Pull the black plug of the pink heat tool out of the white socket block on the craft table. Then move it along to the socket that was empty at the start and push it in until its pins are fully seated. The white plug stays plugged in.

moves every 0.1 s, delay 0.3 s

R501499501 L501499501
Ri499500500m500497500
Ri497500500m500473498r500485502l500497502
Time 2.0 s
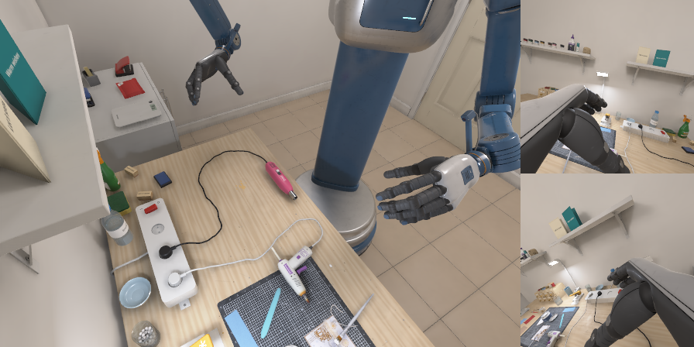C547 R460632472534546418412485455137t521485675i530648677m506649678r482650673l460647646e426513529 L579634365420556520545535582136t521515675i530352677m506351678r482350673l460353646e705638463

Ri494500500m501437479r501441491l502469509
Ri493500499m502423446r502416458l509424494
Rm503444439r503428424l511413455
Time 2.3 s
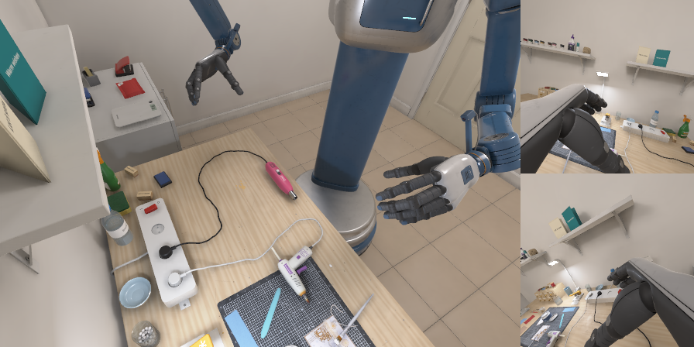C547 R460632472534546418412485455137t521485675i529648677m506647678r482649673l460647646e426513529 L579634365420556520545535582136t521515675i530352677m506351678r482350673l460353646e705638463

Rm502476456r501466433l506444432
Rr501494464l502483451
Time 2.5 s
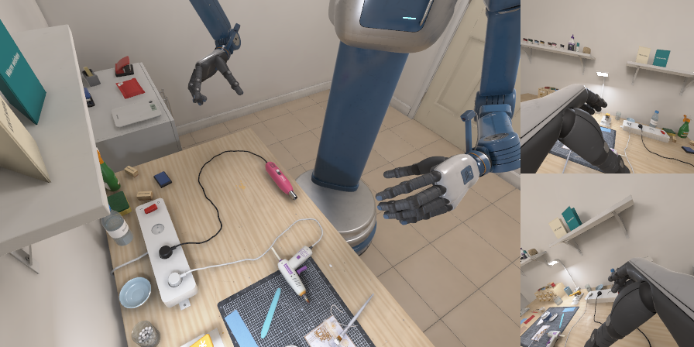C547 R460632472534546418412485455119t521485675i525648677m506601667r483609671l461628653e426513529 L579634365420556520545535582136t521515675i530352677m506351678r482350673l460353646e705638463

Rm500498491l501501480
Ri499501500m500500493r501501497l501501493
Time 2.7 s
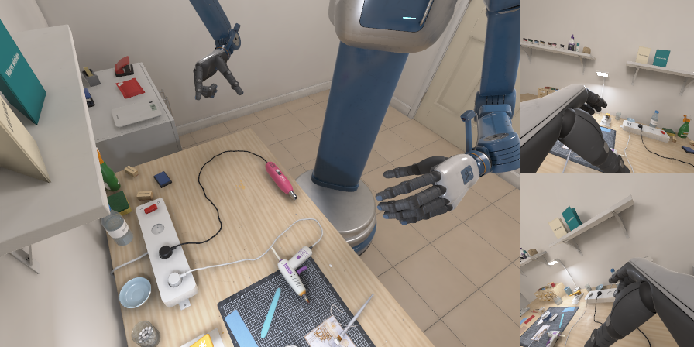C547 R460632472534546418412486455099t521484675i522644678m508564621r485558615l469558624e426513529 L579634365420556520545535582136t521515675i530352677m506351678r482350673l460353646e705638463

R501501496500501500500t500503501i499498500l501501495
R500504490501504500500t500507501i500494500l500501496
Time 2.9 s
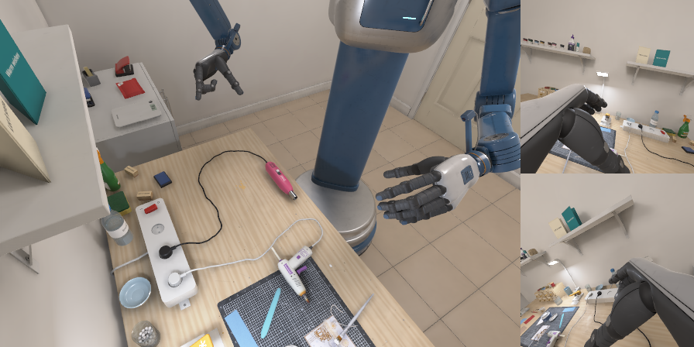C547 R460632472534546418412486455097t521484675i522643678m509562612r485557596l469554591e426513529 L579634365420556520545535582136t521515675i530352677m506351678r482350673l460353646e705638463

R499509481501508499500t500510501i500491500
R497514472502511498500t500511501i500491500
